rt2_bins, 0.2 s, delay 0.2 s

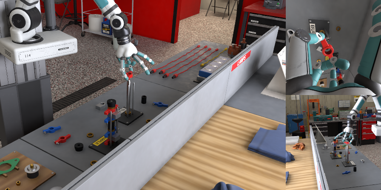R 468 319 1067, 21 17 -96, 83 -56 8, 126, tips 0 -48 146, 108 -35 132, 67 92 131, -30 40 148, 20 7 93. Camera 1576 -612 1670, -66 60 -44, 65 75 5

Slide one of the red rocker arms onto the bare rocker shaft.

0 128 128 119 129 127 128 77 128 128 128 128 128 128 128 128 128 128 128 128 128 128 128
